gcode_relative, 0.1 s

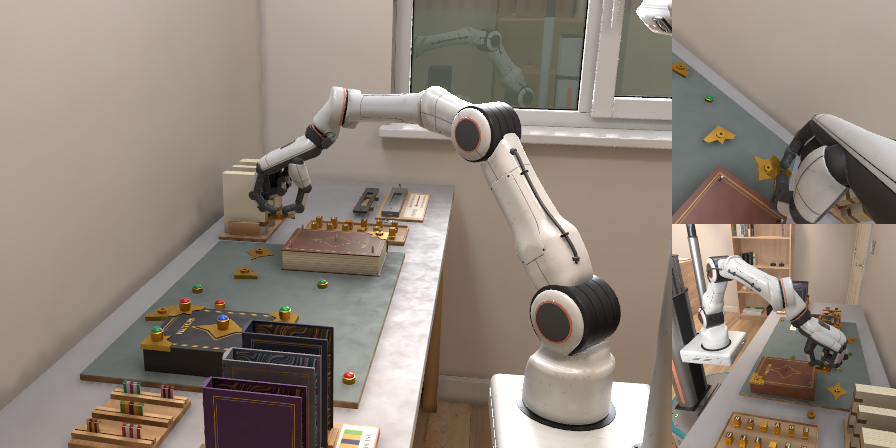R 666 -418 909, 6 -1 -100, 100 1 6, 3, tips 25 48 155, 26 79 158, 9 64 89, -14 61 80, -31 59 72. Base. Camera 297 1259 1423, 13 -95 -30, -99 -14 1

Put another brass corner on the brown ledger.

G91 G1 X-12.1 Y-12.3 Z-3.7 A-0.2 B0.1 C3.7 S0.0
